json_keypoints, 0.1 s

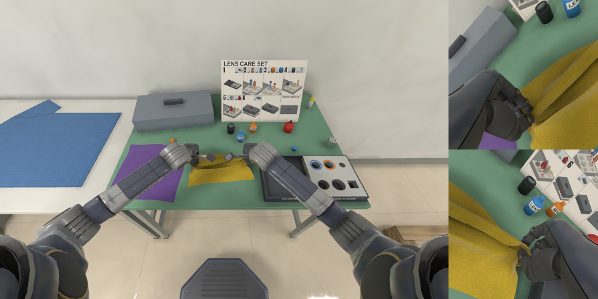R 531 -99 876, 2 -1 -100, 100 6 2, 0, tips 21 57 115, 21 70 124, 5 41 122, -13 51 122, -28 54 110. L 529 124 876, 2 0 -100, -100 5 -2, 0, tips 17 -34 123, 21 -47 125, 3 -43 124, -13 -47 122, -27 -49 109. Base. Head 0 52. Camera 109 0 1498, 62 0 -79, 0 -100 0
{"right": {"points": [528.6, -97.9, 996.5, 520.9, -99.2, 876.3, 540.8, -98.0, 876.7], "thumb": [20.9, 56.7, 115.0], "index": [21.0, 69.7, 124.0], "middle": [4.7, 41.0, 122.2], "ring": [-12.7, 51.0, 121.9], "little": [-27.9, 53.6, 109.5]}, "left": {"points": [526.8, 123.7, 995.8, 518.9, 124.1, 875.7, 538.9, 123.0, 876.0], "thumb": [16.5, -33.8, 122.7], "index": [21.0, -47.5, 124.6], "middle": [3.3, -43.2, 123.6], "ring": [-12.7, -47.1, 121.7], "little": [-27.2, -49.1, 109.3]}, "base": [0.0, 0.0, 0.000], "head": [0.000, 0.900]}

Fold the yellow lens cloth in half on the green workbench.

{"right": {"points": [529.7, -98.7, 1009.9, 521.9, -100.0, 889.7, 541.8, -98.9, 890.1], "thumb": [18.7, 62.1, 111.6], "index": [20.7, 65.2, 122.9], "middle": [5.1, 37.2, 120.0], "ring": [-12.7, 50.8, 121.9], "little": [-27.2, 54.0, 109.6]}, "left": {"points": [529.0, 123.7, 1008.2, 520.9, 124.2, 888.1, 540.9, 123.1, 888.4], "thumb": [19.2, -61.3, 110.6], "index": [18.6, -28.9, 114.7], "middle": [4.9, -38.2, 119.8], "ring": [-12.7, -47.0, 121.7], "little": [-27.1, -49.1, 109.3]}, "head": [0.002, 0.898]}
